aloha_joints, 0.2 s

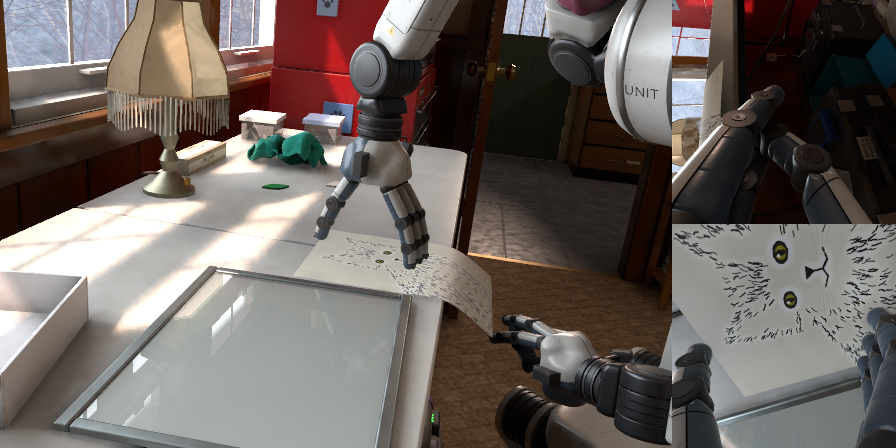R joints 159 -16 -23 131 -108 28 -16, 468 -305 780, 0 0 -100, -48 87 0, 126, tips 0 -73 146, 23 74 146, 0 74 146, -23 74 147. L joints 51 26 87 105 -73 -12 -82, 291 -164 646, -16 -96 -22, 4 22 -98, 0, tips 0 -24 136, 23 -9 155, 0 -33 156, -23 -9 155. Torso joints 92. Camera 987 383 1080, -53 -79 -31, -84 53 9
[0.895, 0.455, 1.514, 1.837, -1.266, -0.202, -1.438, 0.00, 0.000, -0.024, 0.136, 0.023, -0.009, 0.155, 0.000, -0.033, 0.156, -0.023, -0.009, 0.155, 2.769, -0.272, -0.397, 2.287, -1.882, 0.493, -0.272, 1.00, 0.000, -0.073, 0.146, 0.023, 0.074, 0.146, 0.000, 0.074, 0.146, -0.023, 0.074, 0.147, 0.092]

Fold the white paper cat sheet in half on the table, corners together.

[0.889, 0.454, 1.518, 1.834, -1.263, -0.206, -1.443, 0.00, 0.000, -0.032, 0.129, 0.023, -0.010, 0.155, 0.000, -0.020, 0.154, -0.023, -0.010, 0.155, 2.765, -0.235, -0.465, 2.209, -2.038, 0.539, -0.226, 1.00, 0.000, -0.075, 0.145, 0.023, 0.074, 0.146, 0.000, 0.074, 0.146, -0.023, 0.074, 0.146, 0.092]
